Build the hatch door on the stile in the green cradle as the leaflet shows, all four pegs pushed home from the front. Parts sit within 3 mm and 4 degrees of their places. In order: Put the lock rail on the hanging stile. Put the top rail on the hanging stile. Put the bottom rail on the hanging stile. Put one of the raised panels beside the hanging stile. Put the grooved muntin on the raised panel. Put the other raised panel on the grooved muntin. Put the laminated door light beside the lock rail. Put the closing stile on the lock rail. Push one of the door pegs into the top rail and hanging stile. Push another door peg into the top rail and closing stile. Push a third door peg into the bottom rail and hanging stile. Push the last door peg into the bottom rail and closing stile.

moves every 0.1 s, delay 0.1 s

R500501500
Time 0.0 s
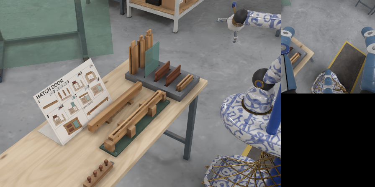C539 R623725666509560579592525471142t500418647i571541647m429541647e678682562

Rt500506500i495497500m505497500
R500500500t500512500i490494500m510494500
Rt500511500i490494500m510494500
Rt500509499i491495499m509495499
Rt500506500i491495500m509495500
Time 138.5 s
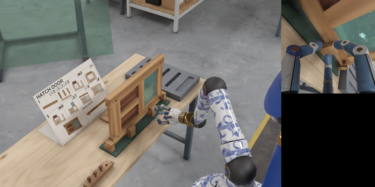C539 R518813583424535555536454581029t500477646i520511647m480511647e573716520

R472492452491499489500e475460464
R472491452491499489500
R472491453491499489500
R472492453492500489500
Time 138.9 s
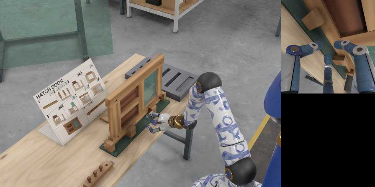C539 R506810562431553548528458586029t500477646i520511647m480511647e564702506

R472492452492500488500
R472492452491500488500
R472491453491500489500
R472492453492500489500
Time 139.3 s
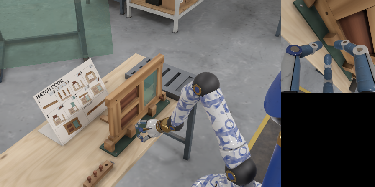C539 R495807542441569541522465591029t500477646i520511647m480511647e558692489

R470493454491500488500
R467494455490500487500
R464496458489500486500
R461498461488500484500
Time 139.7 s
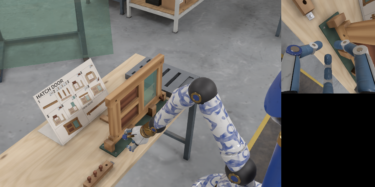C539 R481805522456584531516474595029t500477646i520511647m480511647e551688475

R457502466487500481500e470515490
R454505470486500480500e464527502
R454508476485500480500e458539509
R456510480485499480500
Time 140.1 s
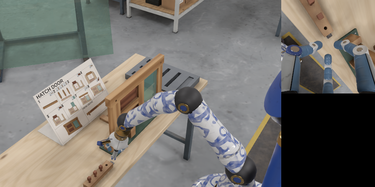C539 R462807508482598512510489599029t500477646i520511647m480511647e536699474

R465509486488499484500
R477506493492500489500
R489503498496500495500
R496502500
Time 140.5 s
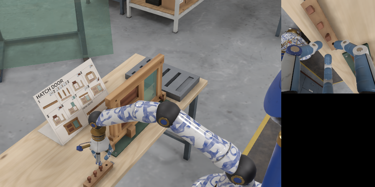C539 R452810504500600500509500600029t500477646i520511647m480511647e523717478

hold
R502500500500500500500
hold
hold
